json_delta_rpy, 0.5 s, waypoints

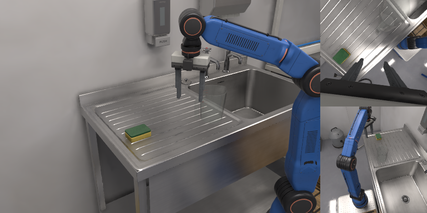R 678 -340 1095, -5 -4 -100, -61 80 -1, 73. Camera 1291 434 1550, -47 -76 -45, -85 53 -1

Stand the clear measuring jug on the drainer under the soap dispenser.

{"arm": {"position": {"x": -96.2, "y": -80.9, "z": -19.0}, "rotation": {"roll": -0.5, "pitch": 1.0, "yaw": -34.4}, "grip": 0.55}}
